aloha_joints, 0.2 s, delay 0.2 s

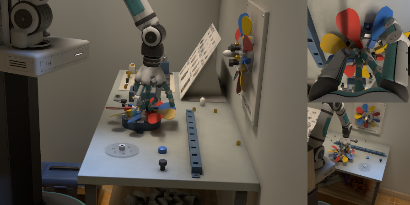R joints -11 28 120 2 35 -148, 483 90 77, -6 1 -100, -92 38 6, 8, tips 0 -11 147, 89 -29 145, 7 10 147, -8 11 147, -89 -28 145. Torso joints 633. Camera 1183 -1358 614, -40 86 -31, 90 43 3
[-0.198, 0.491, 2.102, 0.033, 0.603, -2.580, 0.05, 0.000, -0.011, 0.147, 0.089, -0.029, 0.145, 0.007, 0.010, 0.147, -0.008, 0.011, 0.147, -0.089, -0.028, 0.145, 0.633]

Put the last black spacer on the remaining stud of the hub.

[-0.198, 0.491, 2.102, 0.033, 0.603, -2.580, 0.07, 0.000, -0.011, 0.147, 0.089, -0.029, 0.145, 0.007, 0.011, 0.147, -0.008, 0.012, 0.147, -0.089, -0.028, 0.145, 0.633]
